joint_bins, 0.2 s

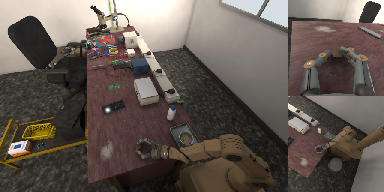R joints -59 40 113 16 -56 90, 330 438 19, 52 82 -25, 85 -47 23, 25, tips 0 -20 122, 10 16 122, -10 22 123. Torso joints 215. Camera 62 496 715, 64 -20 -74, -28 -96 1

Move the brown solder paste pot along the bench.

128 128 128 128 128 128 89 128 123 128 128 134 128 128 132 128 128
